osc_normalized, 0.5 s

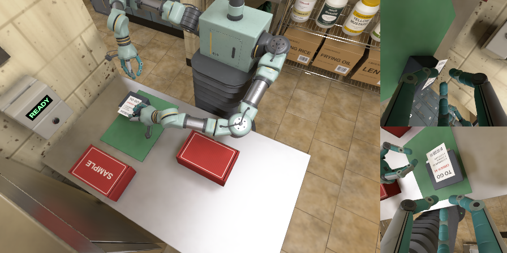R 401 -331 199, 28 25 -93, -69 -62 -38, 24, tips 0 -20 146, 17 10 146, -17 10 147. L 550 -227 124, 12 -89 -44, 89 -10 45, 26, tips 0 21 147, 18 -10 146, -18 -10 146. Base. Camera 827 348 985, -37 -31 -88, -55 83 -7

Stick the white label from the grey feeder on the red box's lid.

[0.000, 0.000, 0.000, 0.000, 0.000, 0.000, 0.66, 0.000, 0.000, 0.000, 0.000, 0.000, 0.000, 0.000, 0.000, 0.000, 0.012, -0.155, -0.153, -0.148, -0.018, -0.006, 0.63, 0.000, 0.000, 0.000, 0.000, 0.000, 0.000, 0.000, 0.000, 0.000, 0.000, 0.000, 0.000]
